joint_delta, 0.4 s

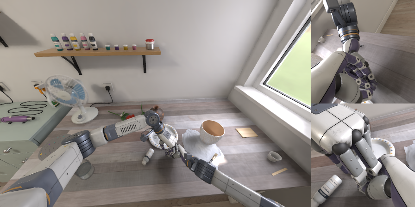R joints 15 45 -56 117 8 -30 99, 442 -41 46, 6 78 -62, 100 -9 -1, 0, tips 14 44 124, 21 52 126, 4 52 125, -12 51 121, -28 53 109. L joints 56 22 -71 93 88 -72 -54, 442 -36 90, 1 -1 -100, 41 91 -1, 33, tips 15 -23 125, 24 -70 125, 6 -72 126, -10 -41 66, -21 -39 60. Torso joints 686. Base. Head 4 38. Camera 136 7 660, 79 6 -62, 8 -100 0

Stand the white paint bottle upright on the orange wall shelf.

R507505493498508505494500t501502499i500497499m500500500r500500500l500500500 L548406475357593320184499t500500500i500500500m500502499r500500500l500500500 B500500500
